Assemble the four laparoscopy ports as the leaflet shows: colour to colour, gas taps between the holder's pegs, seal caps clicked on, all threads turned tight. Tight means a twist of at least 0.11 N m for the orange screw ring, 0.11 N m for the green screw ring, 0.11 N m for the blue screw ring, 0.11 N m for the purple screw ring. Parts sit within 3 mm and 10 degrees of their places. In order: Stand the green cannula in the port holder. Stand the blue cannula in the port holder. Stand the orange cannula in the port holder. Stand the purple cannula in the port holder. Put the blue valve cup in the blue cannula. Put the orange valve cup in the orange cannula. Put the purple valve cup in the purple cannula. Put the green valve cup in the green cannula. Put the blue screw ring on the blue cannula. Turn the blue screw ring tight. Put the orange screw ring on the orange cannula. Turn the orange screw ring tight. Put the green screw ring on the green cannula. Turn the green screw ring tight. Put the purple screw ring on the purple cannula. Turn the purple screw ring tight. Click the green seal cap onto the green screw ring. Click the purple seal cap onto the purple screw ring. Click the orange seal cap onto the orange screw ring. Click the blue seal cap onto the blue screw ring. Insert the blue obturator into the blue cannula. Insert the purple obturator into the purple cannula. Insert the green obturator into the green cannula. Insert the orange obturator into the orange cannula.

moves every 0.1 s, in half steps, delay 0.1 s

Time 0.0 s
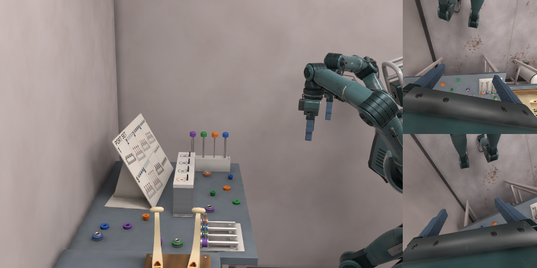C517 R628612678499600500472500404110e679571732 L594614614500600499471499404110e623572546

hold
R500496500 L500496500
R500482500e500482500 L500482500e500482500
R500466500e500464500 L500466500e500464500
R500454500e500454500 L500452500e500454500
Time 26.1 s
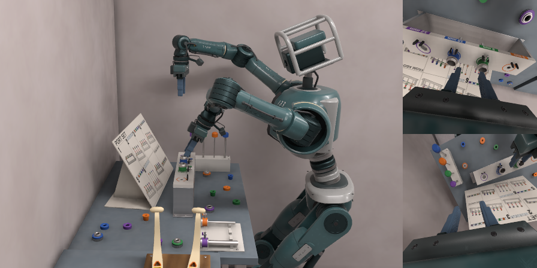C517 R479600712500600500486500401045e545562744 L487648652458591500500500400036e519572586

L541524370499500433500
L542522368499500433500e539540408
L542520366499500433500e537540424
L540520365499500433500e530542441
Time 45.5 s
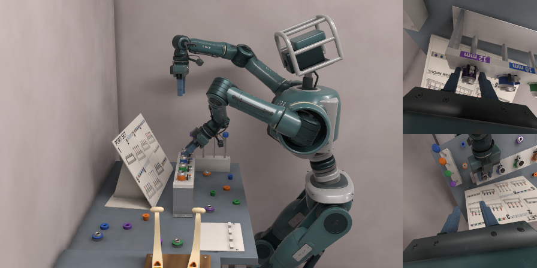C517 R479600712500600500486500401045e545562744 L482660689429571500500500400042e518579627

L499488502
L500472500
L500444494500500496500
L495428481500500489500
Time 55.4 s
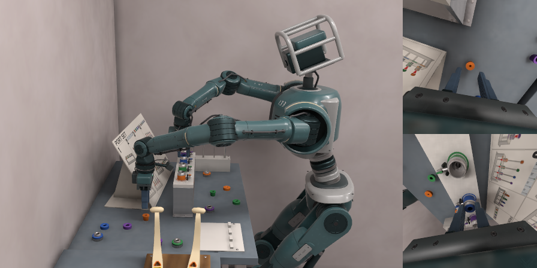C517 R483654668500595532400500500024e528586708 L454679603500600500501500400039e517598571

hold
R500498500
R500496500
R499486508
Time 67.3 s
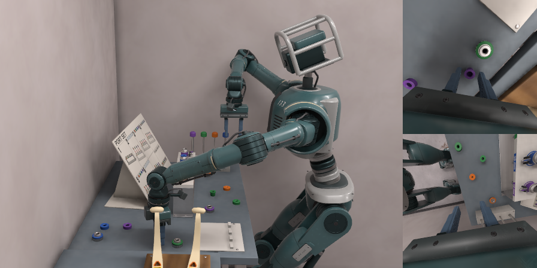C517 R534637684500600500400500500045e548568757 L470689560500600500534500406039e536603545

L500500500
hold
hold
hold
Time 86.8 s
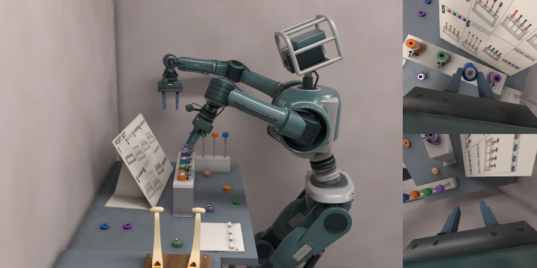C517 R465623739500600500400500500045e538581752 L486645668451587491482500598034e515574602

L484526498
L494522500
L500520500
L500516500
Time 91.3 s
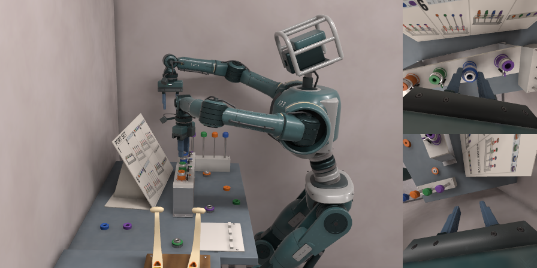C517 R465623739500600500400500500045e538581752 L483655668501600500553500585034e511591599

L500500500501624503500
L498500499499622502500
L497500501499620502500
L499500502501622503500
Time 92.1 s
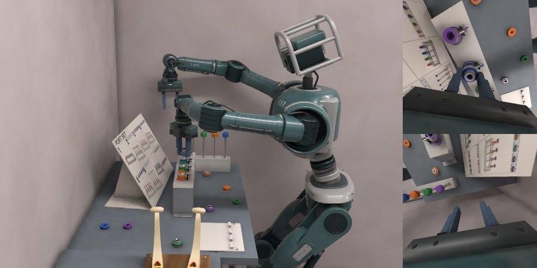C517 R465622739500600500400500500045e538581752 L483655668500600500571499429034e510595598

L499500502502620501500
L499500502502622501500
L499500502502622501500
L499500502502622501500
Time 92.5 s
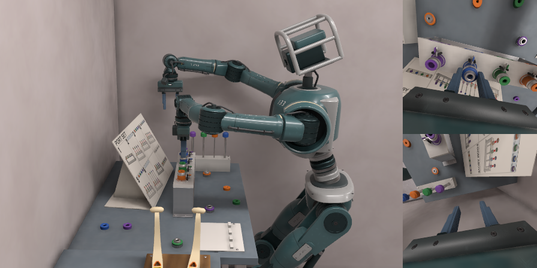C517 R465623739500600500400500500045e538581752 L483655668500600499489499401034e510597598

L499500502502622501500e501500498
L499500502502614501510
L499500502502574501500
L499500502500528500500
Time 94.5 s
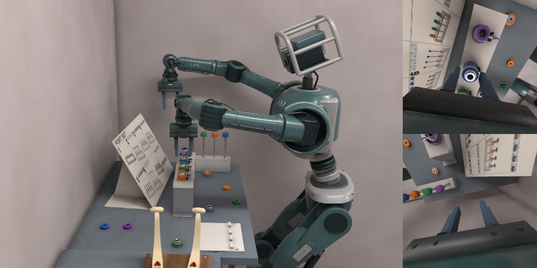C517 R465623739500600500400500500045e538581752 L483655668500600500599500514044e510594598

L500500500501378498500
L500500500500378500500e503486499
L500500500500378500500
L500500500500378500500
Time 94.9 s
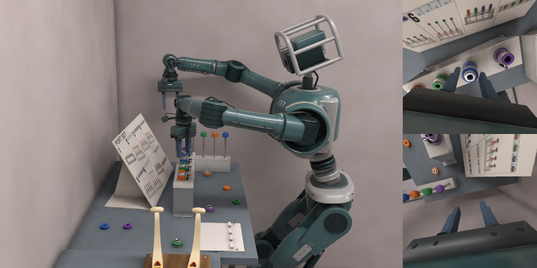C517 R465622739500600500400500500045e538581752 L483655668500600500551500586044e511592599

L500500500501378498500
L500500500501378498500
L500500500498376499500
L500500500498386499482e504482506
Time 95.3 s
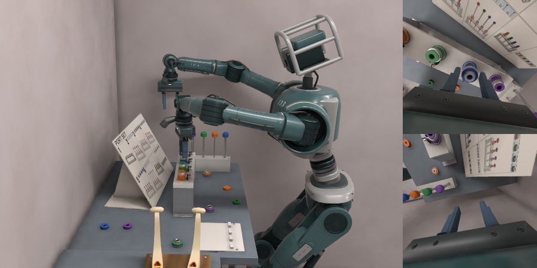C517 R465623739500600500400500500045e538581752 L483655668500600500464500593044e511590599

L500500500500428500500
hold
hold
L500500500
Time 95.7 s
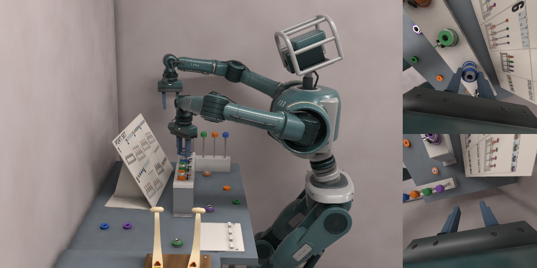C517 R465623739500600500400500500045e538581752 L483655668500600500428500570034e511587600

hold
hold
L500500500500550500500
L500500500500600500500
L500500500500618500500
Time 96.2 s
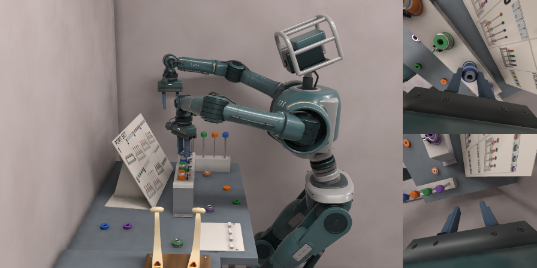C517 R465623739500600500400500500045e538581752 L483655668500600500447500585034e511588599

L500500500500622500500
L500500500499622502500
L500500500501622503500
L500500500502624501500e499506497
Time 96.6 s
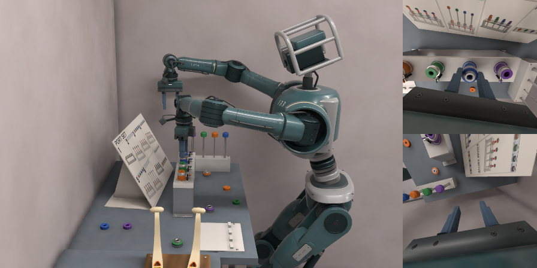C517 R465623739500600500400500500045e538581752 L483655668500600500532500595034e511591599

L500500500500624500500
L500500500499624502500
L498500499501620503500
L498500499501620503500
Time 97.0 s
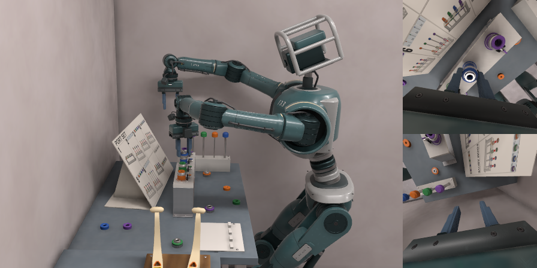C517 R465623739500600500400500500045e538581752 L483655668500600500594500533034e510593599

L498500499501622503500
L497500501499624502500
L497500501501624503500e499500502
L497500501501622503500
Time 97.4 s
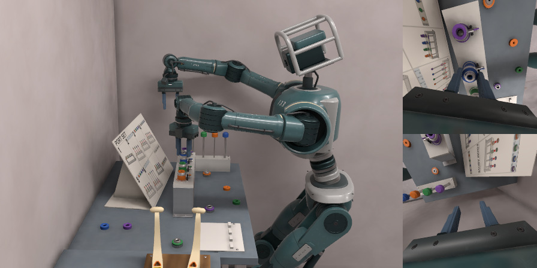C517 R465622739500600500400500500045e538581752 L483655668501600499585499447034e510595598

L497500501501622503500
L497500501501622503500
L497500501502624501500
L499500502502624501500
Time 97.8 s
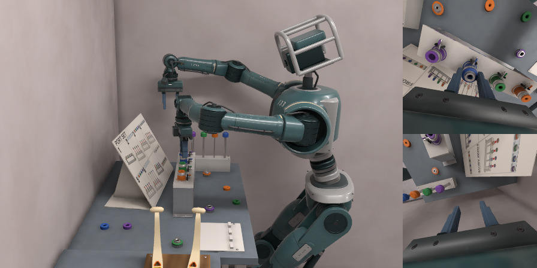C517 R465623739500600500400500500045e538581752 L483655667500600499512499401034e510596598

L499500504502622501500
L499500504502624501500
L499500502502614501510
L499500502502572501500e501494496
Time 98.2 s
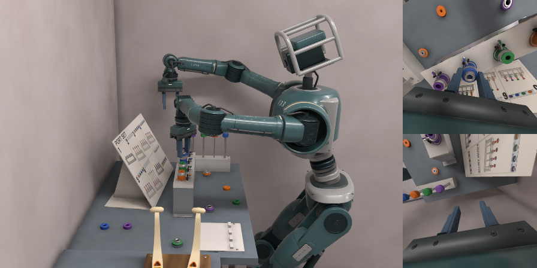C517 R465623739500600500400500500045e538581752 L483655667501600499430500428034e510598598

L499500502502528501500
hold
L502500501500492500500
L500500500500450500500
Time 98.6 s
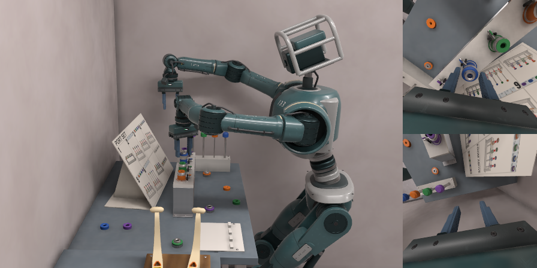C517 R465623739500600500400500500045e538581752 L483655668500600500417500445044e510597598

L500500500500404500500
L500500500500382500500
L500500500501378498500
L500500500501378498500
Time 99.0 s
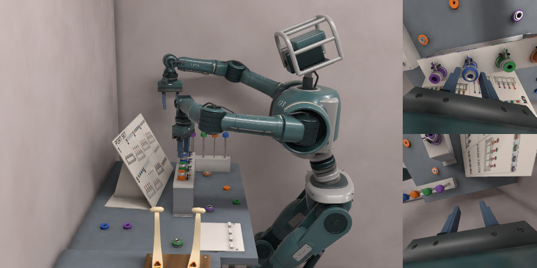C517 R465623739500600500400500500045e538581752 L483655668500600500470500405044e510597598

L501500498500378500500
L500500500498376499500
L500500500501378498500
L500500500501378498500
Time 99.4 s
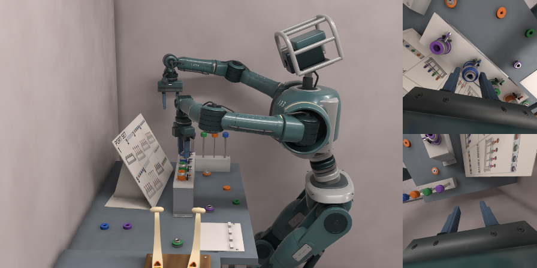C517 R465623739500600500400500500045e538581752 L483655668500600500556500417044e510596598

L501500498500378500500
L500500500500378500500
L500500500501378498500e501486503
L500500500501378498500
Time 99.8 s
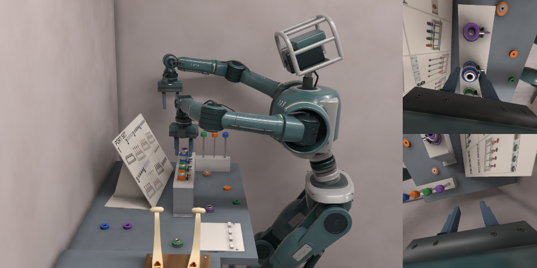C517 R465623739500600500400500500045e538581752 L483655668500600500600500492044e510595598

L500500500500380500500
L500502500500380500500
L500500500501376498500
L500500500501378498500
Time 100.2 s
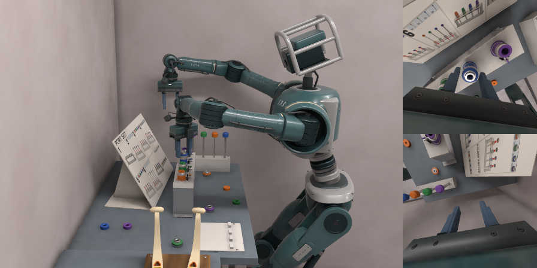C517 R465623739500600500400500500045e538581752 L483655668500600500569500572044e510592598

L500500500499376497500
L500500500498378499500
L500500500500378500500
L500500500500380500500e504484501
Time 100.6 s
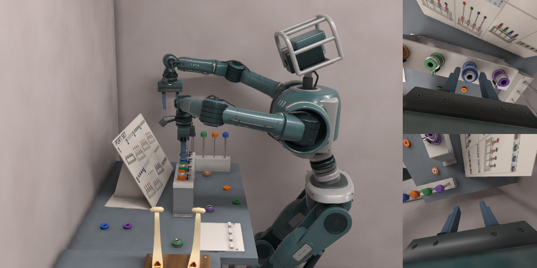C517 R465623739500600500400500500045e538581752 L483655668500600500486500599044e511591599

L500498500501386498482
L500498500501428498500
L500500500500474500500
hold
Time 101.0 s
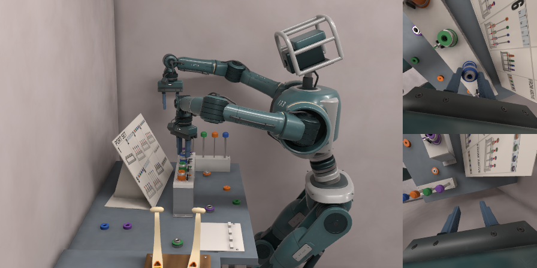C517 R465623739500600500400500500045e538581752 L483655668500600500429500570034e511588599

L500500500500508500500
L500500500500550500500
L500500500500596500500
L500500500499618502500
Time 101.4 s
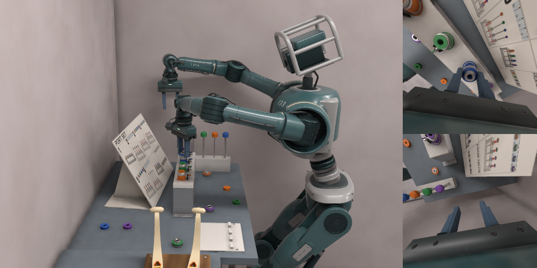C517 R465623739500600500400500500045e538581752 L483655668500600500447500585034e511588599

L500500500499620502500
L500500500499622502500e499508497
L498502499502622501500
L498502499502622501500
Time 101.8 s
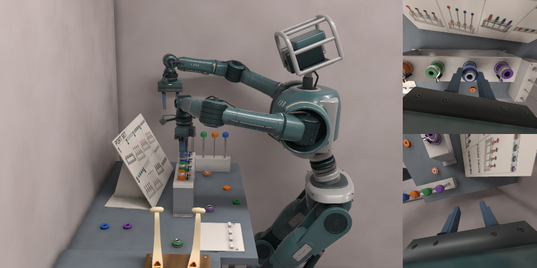C517 R465622739500600500400500500045e538581752 L483655668500600500533500594034e511591599

L499500502501622503500
L499500502499622502500
L499500502499624502500e500504500
L500500500502622501500
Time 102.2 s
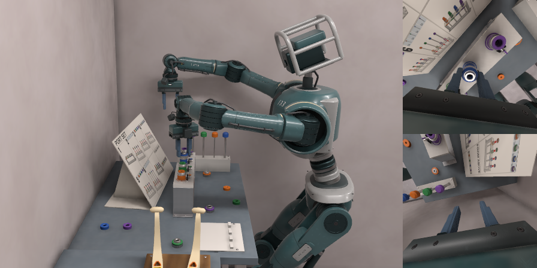C517 R465623739500600500400500500045e538581752 L483655668500600499594500533034e510594599

L500500500502622501500
L500500500502622501500
L499500502501622503500
L499500502501622503500
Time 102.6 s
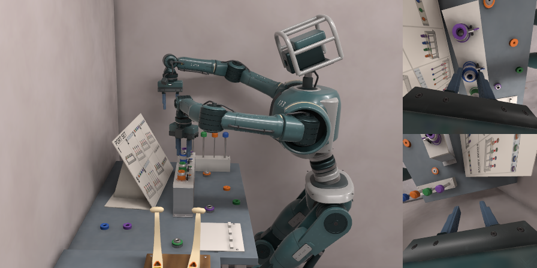C517 R465623739500600500400500500045e538581752 L483655668500600500585500447034e510595598

L497500501501624503500e499500502
L497500501502622501500
L499500502502622501500
L499500502501622503500
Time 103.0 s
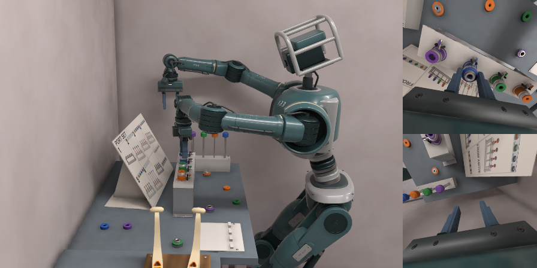C517 R465623739500600500400500500045e538581752 L483655668501600500512500401034e510596598

L499500502501624503500
L499500502502624501500
L499500502502612501500
L499500502502572501500
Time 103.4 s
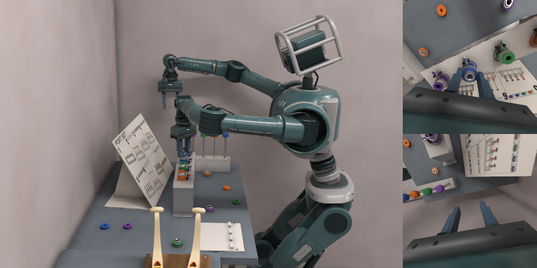C517 R465623739500600500400500500045e538581752 L483655668500600500430500429034e510598598

L499500502502528501500
hold
hold
L499500502500500500510
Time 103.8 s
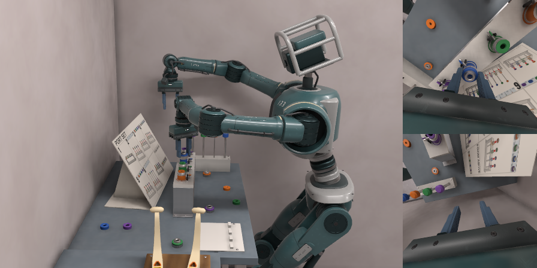C517 R465622739500600500400500500045e538581752 L483655668500600500416500446034e510599598

hold
hold
hold
L500500500500490500500
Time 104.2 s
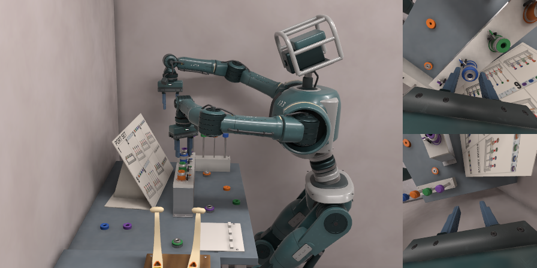C517 R465623739500600500400500500045e538581752 L483655668500600500416500446044e510599598

L500500500500450500500e501494496
L500500500500406500500
L501500498500382500500
L500502500501380498500
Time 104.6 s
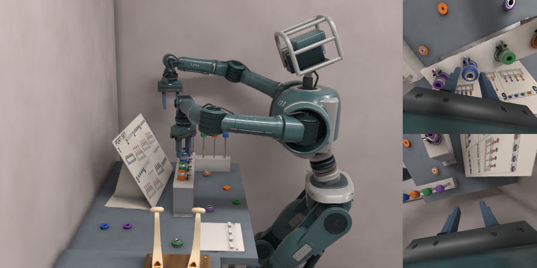C517 R465622739500600500400500500045e538581752 L483655668500600500449500414044e510598598

L500500500501378498500
L500500500501378498500e500486504
L500500500500378500500
L500500500498380499500
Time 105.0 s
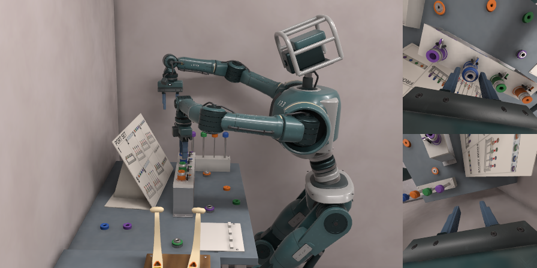C517 R465623739500600500400500500045e538581752 L483655668500600500535500406044e510596598

L500500500501378498500
L500500500501378498500
L500500500500378500500
L500500500500378500500
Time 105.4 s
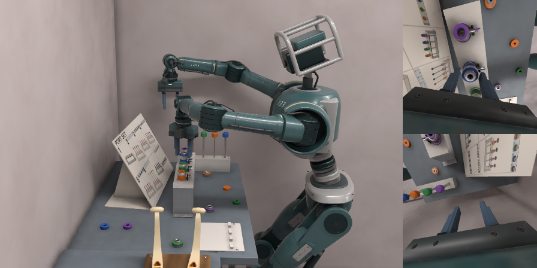C517 R465623739500600500400500500045e538581752 L483655668500600500595500469044e510595598

L500500500501380498500
L501500498501380498500
L500500500498378499500
L500500500498378499500
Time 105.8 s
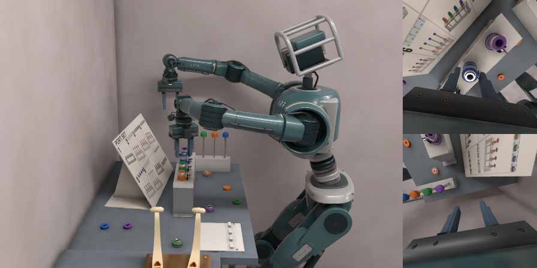C517 R465623739500600500400500500045e538581752 L483655668500600500584500554044e510593598

L500500500501378498500
L500500500501378498500
L500500500500380500500e503482503
L500500500500380500500
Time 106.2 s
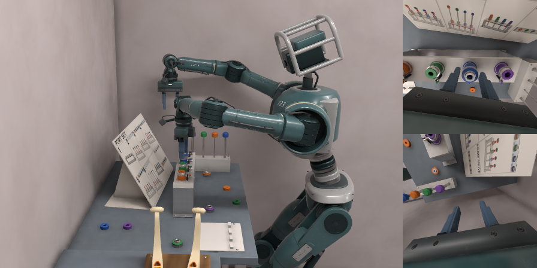C517 R465623739500600500400500500045e538581752 L483655668500600500511500599044e511592599

L500500500500378500500
L500500500499386497482
L500500500501430498500
L500500500500472500500
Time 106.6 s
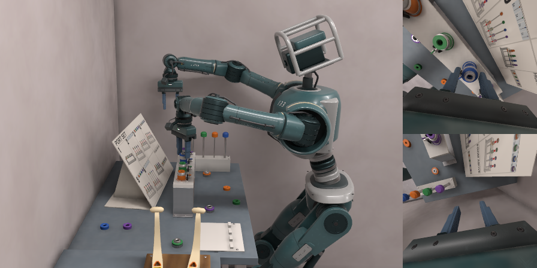C517 R465623739500600500400500500045e538581752 L483655668500600500434500575039e511589599

L500500500
L500500500500508500500
L500500500500546500500
L500500500500586500500
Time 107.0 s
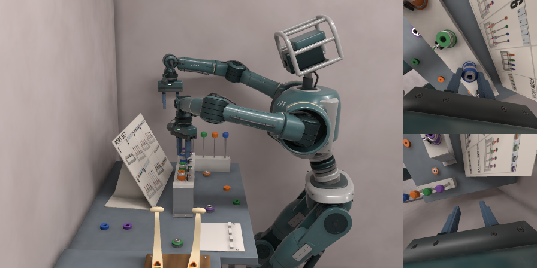C517 R465623739500600500400500500045e538581752 L483655668500600500435500576034e511588599

L500500500499606502500
L500500500499610502500
L500500500499610502500
L500500500500608500500
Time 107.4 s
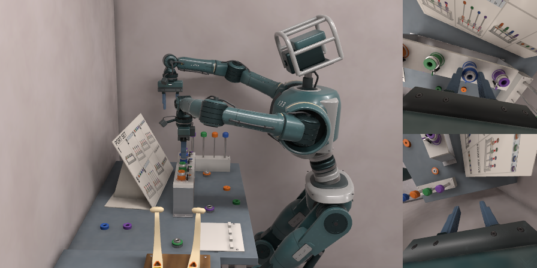C517 R465623739500600500400500500045e538581752 L483655668500600500506500600034e511591599

L498500499502610501500e499504497
L498500499502612501500
L500500500501612503500
L500500500499610502500
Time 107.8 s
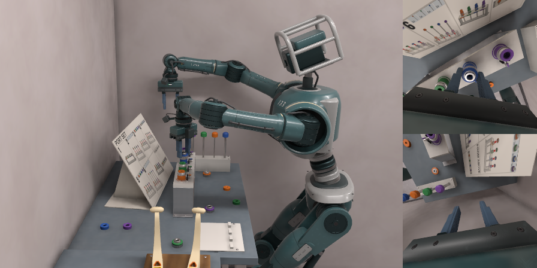C517 R465622739500600500400500500045e538581752 L483656668500600500576500565034e510592599

L500500500499610502500
L498500499500610500500
L498500499502610501500
L498500499501610503500
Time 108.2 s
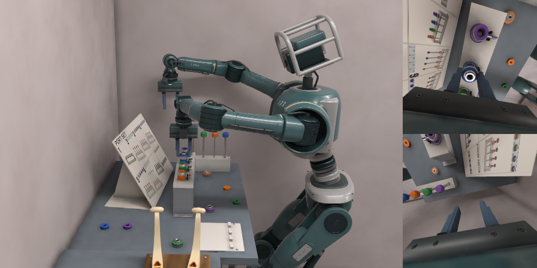C517 R465623739500600500400500500045e538581752 L483656668501600500599499489034e510595598

L499500502501610503500e500500500
L497500501501610503500
L497500501501612503500
L497500501501606503500
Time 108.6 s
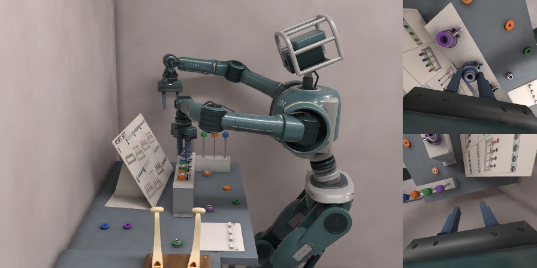C517 R465622739500600500400500500045e538581752 L483656668501600500561499421034e510596598

L499500502501590503500
L499500502502570501500
L499500502502560501500
L499500502502558501500
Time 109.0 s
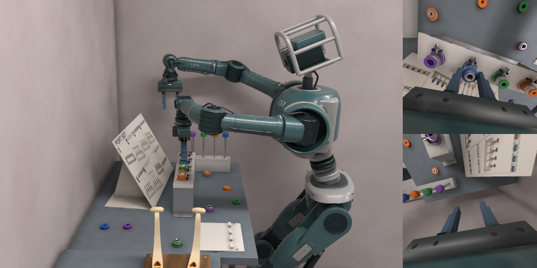C517 R465623739500600500400500500045e538581752 L483656667501600500504500400034e510597598

L499500502501558503500
L499500502502560501500
L499500502502558501500
L499500502500558500500
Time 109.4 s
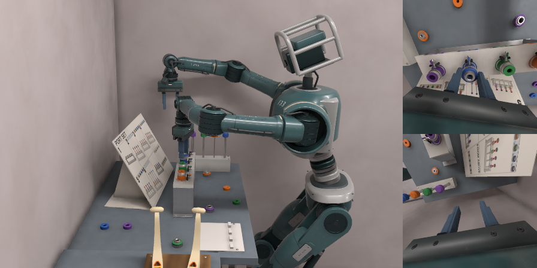C517 R465623739500600500400500500045e538581752 L483656668500600500462500408034e510598598

L499500502500560500500
L500498500500556500500e501498498
L500498500500534500500
L500498500500514500500
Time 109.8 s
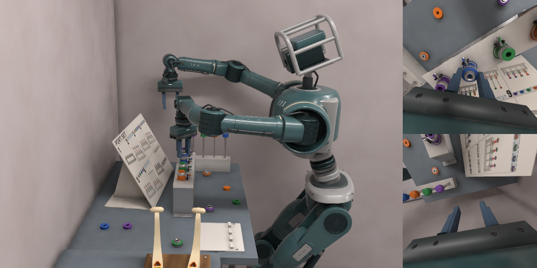C517 R465623739500600500400500500045e538581752 L483656668500600500429500430034e510599598

hold
L500500500500500500500
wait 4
L500500500500502500500
L500500500500512500500
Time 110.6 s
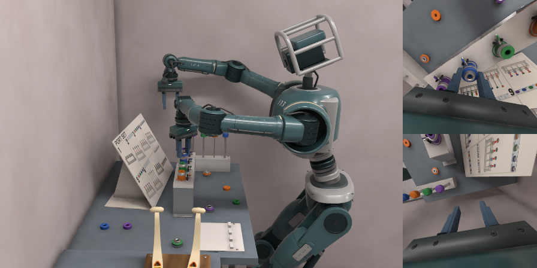C517 R465623739500600500400500500045e538581752 L483656668500600500427500431034e510598598

L501500498500526500500
L501500498500534500500
L501500498500534500500
L500500500500522500500
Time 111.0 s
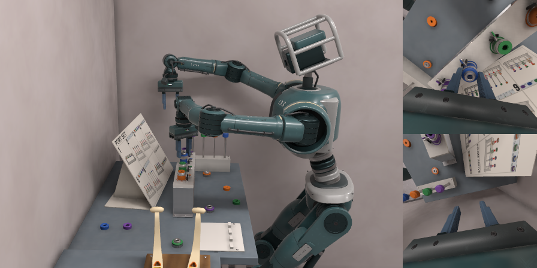C517 R465623739500600500400500500045e538581752 L483656668500600500417500444035e510599598

hold
hold
L500500500502502501512
L500498500
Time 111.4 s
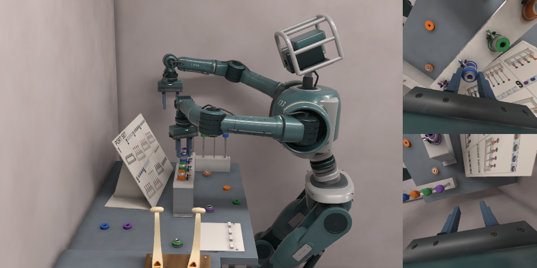C517 R465623739500600500400500500045e538581752 L483656668500600500414500449036e510599598

L500488500
L500474500500496500500
L502462501500468500500
L504454506500434500500
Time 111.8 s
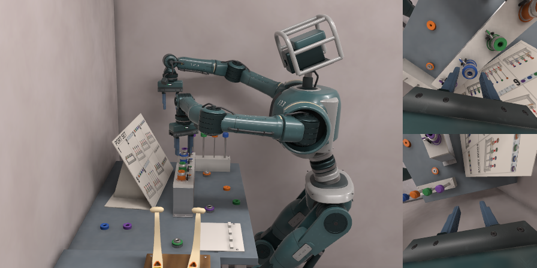C517 R465623739500600500400500500045e538581752 L483652668500600500416500446047e510598598

L510458517500408500500
L517468528501394498503
L523484535501386498500
L525498540499384497500
